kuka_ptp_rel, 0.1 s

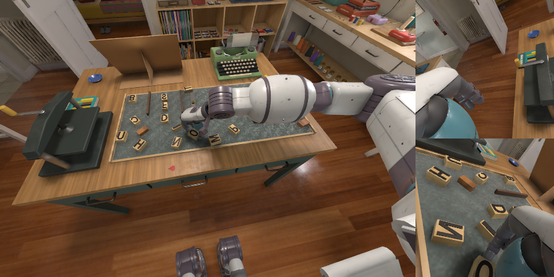R joints 99 49 -89 126 46 -56 42, 600 -37 38, 0 0 -100, 73 68 0, 29, tips 21 23 153, 22 92 155, 8 54 93. L joints 146 115 -75 137 82 -99 44, 370 563 395, 0 0 -100, -88 -48 0, 119, tips 22 14 152, 30 -130 154, 6 -130 154. Torso joints 386. Base. Camera 220 -16 563, 53 -12 -84, -23 -97 0

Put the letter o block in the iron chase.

R: GRIP(12.3)
R: SET_thumb({thumb_x 0.5, thumb_y 3.7, thumb_z -1.0})
R: SET_index({index_x 0.5, index_y -3.2, index_z -1.0})
R: SET_middle({middle_x 0.0, middle_y -0.5, middle_z -1.5})
